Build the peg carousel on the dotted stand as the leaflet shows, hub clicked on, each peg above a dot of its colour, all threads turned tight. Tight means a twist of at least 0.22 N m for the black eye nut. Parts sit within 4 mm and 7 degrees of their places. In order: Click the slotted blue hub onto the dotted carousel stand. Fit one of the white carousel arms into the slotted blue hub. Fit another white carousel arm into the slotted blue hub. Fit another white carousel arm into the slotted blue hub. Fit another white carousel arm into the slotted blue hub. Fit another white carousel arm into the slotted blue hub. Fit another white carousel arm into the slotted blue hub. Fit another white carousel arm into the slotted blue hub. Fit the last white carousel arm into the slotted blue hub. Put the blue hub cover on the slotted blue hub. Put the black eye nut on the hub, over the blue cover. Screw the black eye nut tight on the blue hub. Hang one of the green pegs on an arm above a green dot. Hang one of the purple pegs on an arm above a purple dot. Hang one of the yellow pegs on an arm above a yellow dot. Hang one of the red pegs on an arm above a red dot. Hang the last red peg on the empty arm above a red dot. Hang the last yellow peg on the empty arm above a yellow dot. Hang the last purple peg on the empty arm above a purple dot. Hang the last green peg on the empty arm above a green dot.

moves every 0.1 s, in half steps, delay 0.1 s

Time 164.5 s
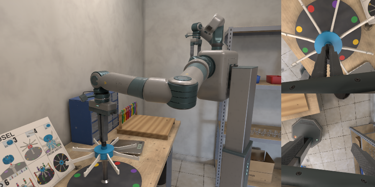C511 R615508666500600500563500578128e683480698 L459590448500600500426500568007e534529410

L502498502500634500500e498496500
L502498502500636500500
L502498502500638500500e498496500
L502498502500638500500
L502498502500638500500e498496500
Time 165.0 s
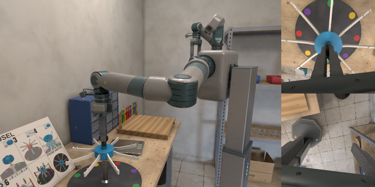C511 R615508666500600500563500578128e683480698 L459590448500600500513500599007e534527410

L502498502500638500500
L502498502500638500500e498496500
L502498502500640500500
L502498502500640500500e500500500
L502498502500638500500
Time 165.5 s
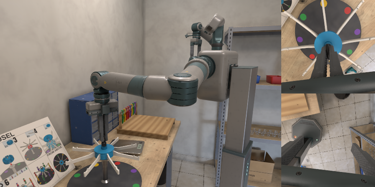C511 R615508666500600500563500578128e683480698 L459590449500600500586500551007e534526410

L502498502500638500500
L502498502500638500500e498496500
L502498502500638500500
L502498502500638500500e500500500
L502498502500640500500
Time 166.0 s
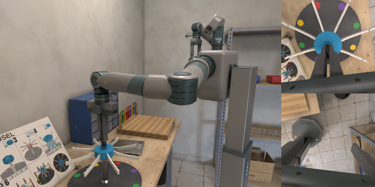C511 R615508666500600500563500578128e683480698 L459590449500600500590500456007e534525410

L502498502500640500500e500500500
L502498502500640500500
L502498502500638500500
L502498502500630500500e498496500
L502498502500594500500
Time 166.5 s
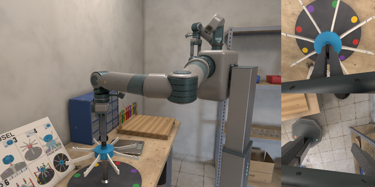C511 R615508666500600500563500578128e683480698 L459591448500600500511500401007e534524410

hold
hold
hold
hold
hold
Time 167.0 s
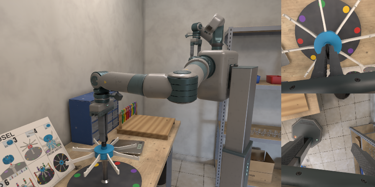C511 R615508666500600500563500578128e683480698 L459591448500600500470500405007e534524410

L502498502500500500540
L502498502500500500540
L502498500500500500531
hold
hold
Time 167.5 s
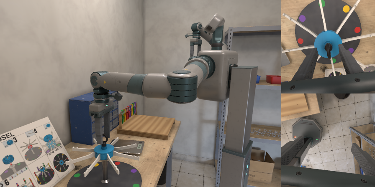C511 R615508666500600500563500578128e683480698 L458591449500600500470500405056e534524410

hold
L502498500500476500500
L502498500500432500500
L502498502500390500500e500504500
L504496499500368500500
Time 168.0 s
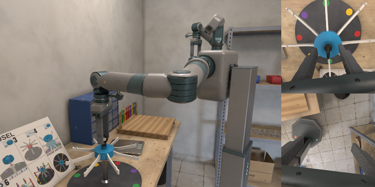C511 R615508666500600500563500578128e683480698 L458591449500600500491500400056e534524410

L504498499500360500500e504512499
L504496499500358500500
L502498500500356500500e502508500
L502498502500356500500
L502498502500356500500e496508503
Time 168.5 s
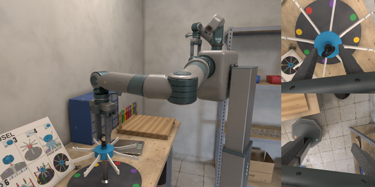C511 R615508666500600500563500578128e683480698 L458591448500600500579500439056e534525410

L502498502500356500500
L502498500500358500500e496508503
L504498499500358500500
L504498499500358500500e496508503
L504496499500356500500
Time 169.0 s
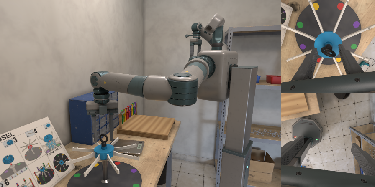C511 R615508666500600500563500578128e683480698 L458591449500600500593500537056e534526410

L502498500500356500500e496508503
L502498500500356500500
L502498500500356500500e496508503
L502498500500356500500
L504498499500358500500e496508503
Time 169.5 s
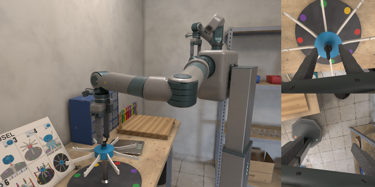C511 R615508666500600500563500578128e683480698 L458591449500600500515500599056e534527410

L504498501502358500500
L504498501502358500500e498512502
L502496502502356500500
L502498500500356500500e496508503
L502498500500356500500
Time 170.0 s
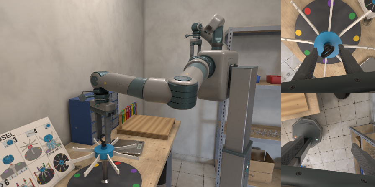C511 R615508666500600500563500578128e683480698 L458591449500600500430500572056e534529410

L504498499500358500500e496508503
L504498499500358500500
L504498499500356500500e500514502
L502496500500356500500
L502498500500382500500
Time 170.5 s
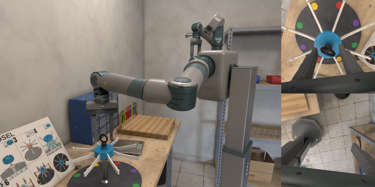C511 R615508666500600500563500578128e683480698 L458591449500600500406500466056e534530411

L502498500500426500500
hold
hold
hold
hold
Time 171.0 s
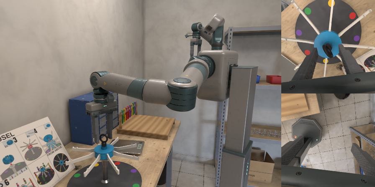C511 R615508666500600500563500578128e683480698 L458591449500600500428500430056e534531411

hold
hold
L504498501
L507498503
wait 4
L502496500500500500460
L502496500500500500460
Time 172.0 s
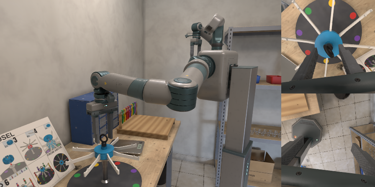C511 R615508666500600500563500578128e683480698 L459591449500600500428500430056e534531411

L502496500500500500460
L504498501500500500483
hold
hold
L506498501500524500500e502504500
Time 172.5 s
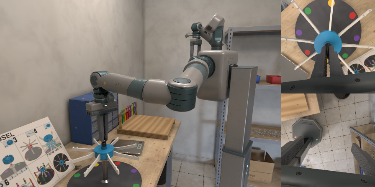C511 R615508666500600500563500578128e683480698 L458590449500600500428500430007e534531411

L506498501500568500500
L506498501500608500500e500500500
L506498501500632500500
L506498501500642500500e498496500
L504498501500644500500
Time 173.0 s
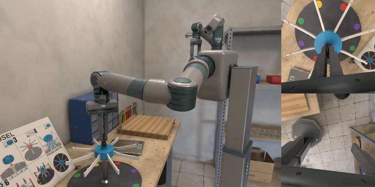C511 R615508666500600500563500578128e683480698 L458590449500600500407500463007e534530411

L504498501500644500500e498496500
L504498501500644500500
L502498502500644500500e502494498
L502498502500644500500
L502498502500644500500e498498500
